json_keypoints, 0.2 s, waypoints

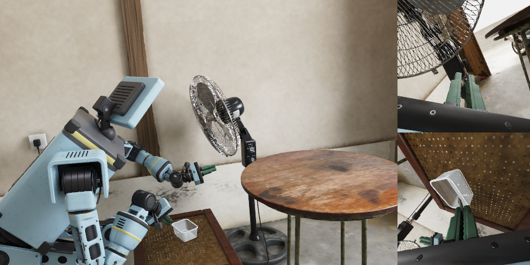R 440 -50 475, 44 48 -76, -85 -5 -53, 3. L 739 316 548, 98 -5 19, 8 -79 -61, 10. Camera 333 -1392 1176, 19 95 -24, 97 -21 -8
{"right": {"points": [386.9, -107.8, 565.8, 450.1, -49.7, 481.2, 430.4, -50.8, 468.8]}, "left": {"points": [621.0, 321.6, 524.8, 739.9, 304.0, 538.7, 737.3, 327.8, 557.4]}}

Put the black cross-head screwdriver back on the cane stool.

{"right": {"points": [378.7, -101.7, 565.2, 430.0, -52.2, 468.1, 411.4, -53.1, 459.9]}, "left": {"points": [642.6, 353.0, 518.8, 761.7, 350.2, 539.3, 755.3, 373.7, 557.4]}}
